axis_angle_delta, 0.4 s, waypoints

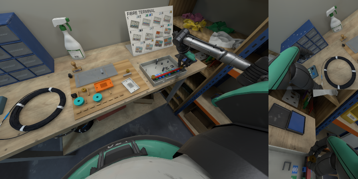R 466 -495 954, 0 1 -100, -21 -98 -1, 14, tips 15 33 124, 24 60 124, 5 64 125, -10 43 56, -22 41 51. L 362 379 1301, 0 -1 -100, -99 -16 0, 96, tips 15 12 123, 21 -106 124, 4 -106 125, -13 -107 122, -28 -104 102. Base. Head -18 52. Camera 95 -22 1364, 54 -19 -82, -30 -95 2

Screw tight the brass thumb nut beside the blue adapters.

right position: -0.1 -0.1 0.1; rotation: -0.54 0.27 0.79 0.1; gripper: 2.0; thumb: 0.0 -0.4 0.0; index: 0.0 0.3 0.0; middle: 0.0 0.3 0.0; ring: 0.0 -0.1 0.0; little: 0.0 0.0 0.0
left position: -0.1 -0.1 0.0
